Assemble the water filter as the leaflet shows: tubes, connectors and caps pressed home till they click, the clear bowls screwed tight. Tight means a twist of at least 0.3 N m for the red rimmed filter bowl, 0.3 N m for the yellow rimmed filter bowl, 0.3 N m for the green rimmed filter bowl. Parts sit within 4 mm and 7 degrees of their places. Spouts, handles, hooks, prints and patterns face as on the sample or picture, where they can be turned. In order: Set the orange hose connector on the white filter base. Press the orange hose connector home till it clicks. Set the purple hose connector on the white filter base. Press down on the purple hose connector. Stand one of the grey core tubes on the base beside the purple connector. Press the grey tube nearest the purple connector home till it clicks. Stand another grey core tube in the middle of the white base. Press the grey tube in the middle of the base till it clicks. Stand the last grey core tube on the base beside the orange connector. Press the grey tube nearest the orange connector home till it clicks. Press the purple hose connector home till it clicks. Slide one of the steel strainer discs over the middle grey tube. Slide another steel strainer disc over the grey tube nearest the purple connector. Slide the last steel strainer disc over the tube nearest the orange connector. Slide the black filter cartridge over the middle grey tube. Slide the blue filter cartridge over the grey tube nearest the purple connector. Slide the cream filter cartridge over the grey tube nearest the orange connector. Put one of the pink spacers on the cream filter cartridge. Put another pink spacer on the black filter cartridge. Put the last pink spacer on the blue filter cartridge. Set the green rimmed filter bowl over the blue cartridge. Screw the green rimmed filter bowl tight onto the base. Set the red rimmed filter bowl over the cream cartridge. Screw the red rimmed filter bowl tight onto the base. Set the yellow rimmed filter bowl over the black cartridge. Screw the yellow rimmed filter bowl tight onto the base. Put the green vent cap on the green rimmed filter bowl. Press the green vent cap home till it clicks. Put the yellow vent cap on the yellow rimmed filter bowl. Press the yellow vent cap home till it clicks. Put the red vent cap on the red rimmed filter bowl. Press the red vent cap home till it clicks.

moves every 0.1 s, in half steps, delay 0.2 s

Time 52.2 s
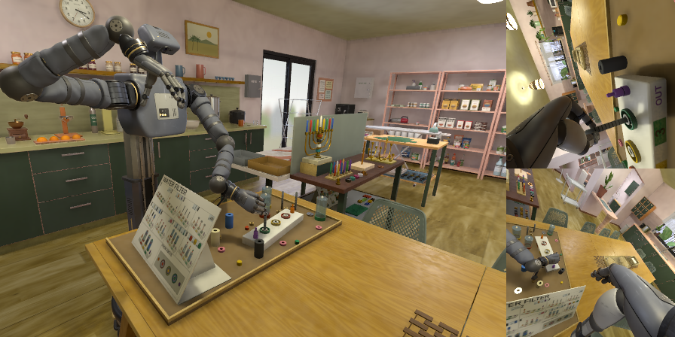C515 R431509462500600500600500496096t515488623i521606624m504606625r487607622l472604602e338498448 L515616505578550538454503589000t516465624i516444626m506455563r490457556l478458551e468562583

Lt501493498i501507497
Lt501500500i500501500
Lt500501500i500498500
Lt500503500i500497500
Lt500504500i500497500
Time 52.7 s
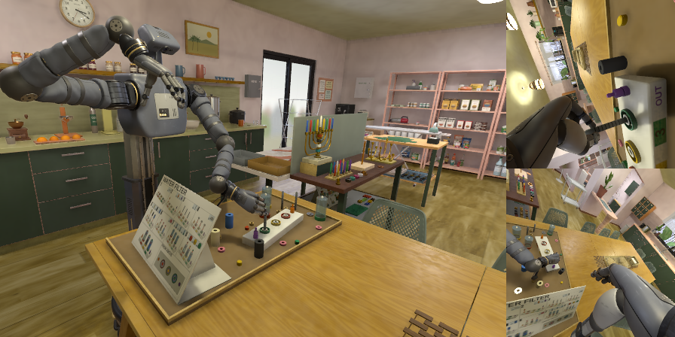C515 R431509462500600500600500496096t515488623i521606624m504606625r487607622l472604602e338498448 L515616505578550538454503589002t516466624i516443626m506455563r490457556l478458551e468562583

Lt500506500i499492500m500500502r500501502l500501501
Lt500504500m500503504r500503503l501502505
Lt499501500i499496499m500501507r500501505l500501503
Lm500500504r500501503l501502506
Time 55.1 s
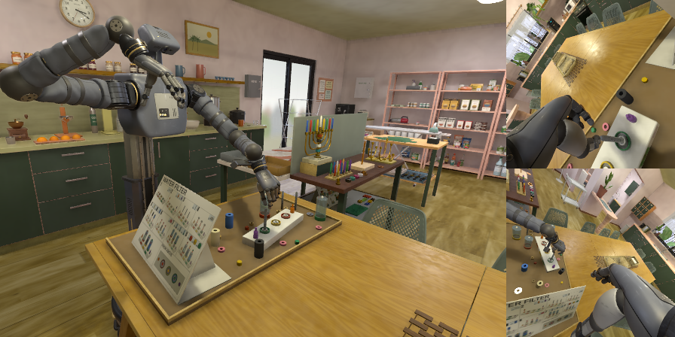C515 R431509462500600500600500496096t515488623i521606624m504606625r487607622l472604602e338498448 L518606502511599505454500589011t515471624i515435625m507456574r490460566l478461560e482557599

L501520502495500508500
L498528505
L496528508
L497530510
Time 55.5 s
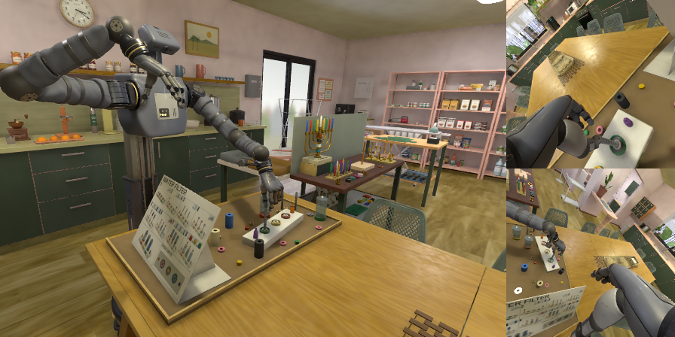C515 R431509462500600500600500496096t515488623i521606624m504606625r487607622l472604602e338498448 L518608502500600500454500589011t515471624i515435625m507456574r490460566l478461560e482557599

L498540511
L498542511t501505502
L500540511t501508503
Lt502509503
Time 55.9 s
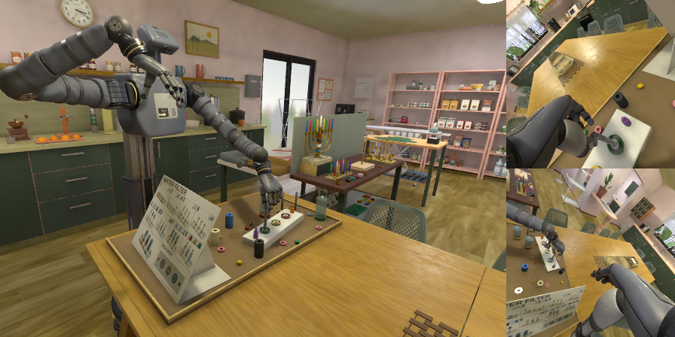C515 R430508462500600500600500496096t515488623i521606624m504606625r487607622l472604602e338498448 L517610502501600499454502589005t514466622i515435625m507456574r490460566l478461560e482558600

Lt502511504
Lt502512504
L500532506t502513504
L501520508t503513504
L501500508t503513503
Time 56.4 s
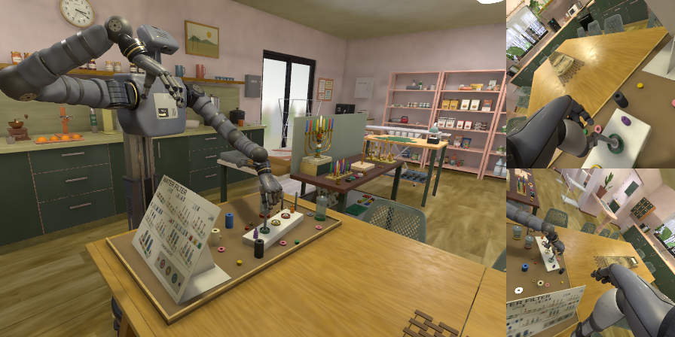C515 R430508462500600500600500496096t515488623i521606624m504606625r487607622l472604602e338498448 L517610503501600499454502589005t514465622i515435625m507456574r490460566l478461560e482558600

L501472508t503513503
L508460527500502500500t501511501i500498500
L517468560499504498500t499498499
L526494588500504500500t498494498
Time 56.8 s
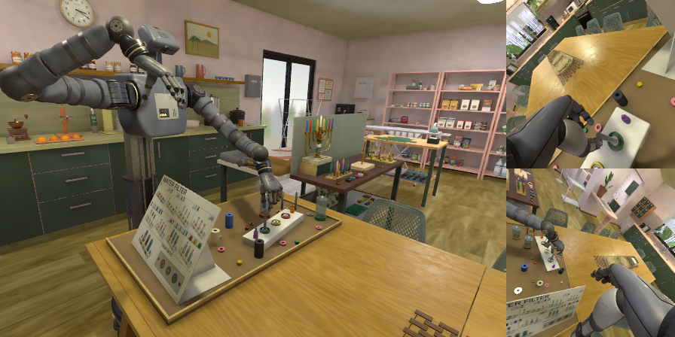C515 R431509461500600500600500496096t515488623i521606624m504606625r487607622l472604602e338498448 L518609504500600500454499589014t516475626i515435625m507456574r490460566l478461560e483558602

L532506599500504500500t498493498e516496590
L537512601500504500500
L535514602500506500500
L534512600500506500500
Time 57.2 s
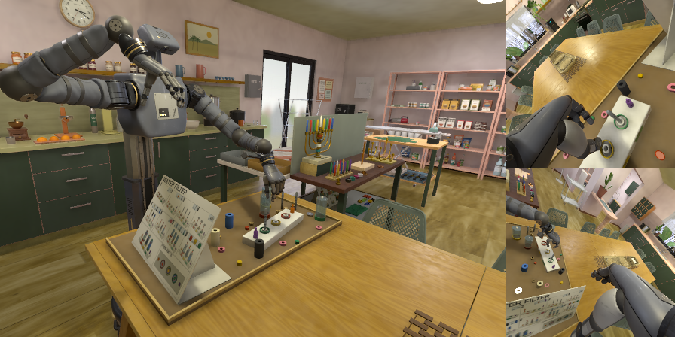C515 R431508462500600500600500496096t515488623i521606624m504606625r487607622l472604602e338498448 L522604517500600500456500590016t516476625i515434625m507456574r490460566l478461560e486557617

L533512601501506502500
L533512603
L535512602500504500500
L534514600500506500500
